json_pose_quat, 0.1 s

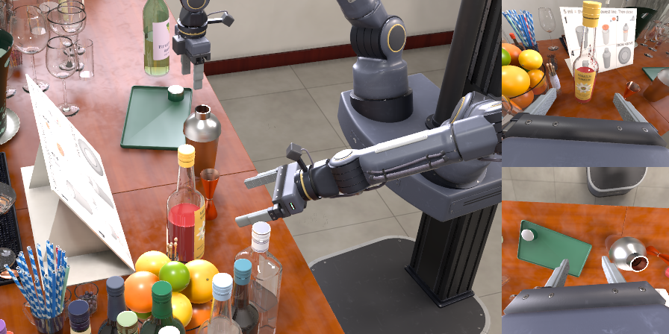R 523 -305 202, 0 0 -100, 1 100 0, 62. L 605 157 196, 71 -50 -49, -57 -82 0, 110. Base. Camera 1232 1271 1294, -39 -68 -62, -89 45 6
{"right": {"position": [0.523, -0.305, 0.202], "rotation": [0.000, -0.007, -1.000, -0.001], "gripper": 0.062}, "left": {"position": [0.605, 0.157, 0.196], "rotation": [0.150, 0.823, -0.261, 0.481], "gripper": 0.110}, "base": [0.000, 0.000, 0.000]}

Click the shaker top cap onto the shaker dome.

{"right": {"position": [0.512, -0.356, 0.170], "rotation": [0.001, -0.046, -0.999, -0.001]}, "left": {"position": [0.605, 0.156, 0.196]}}
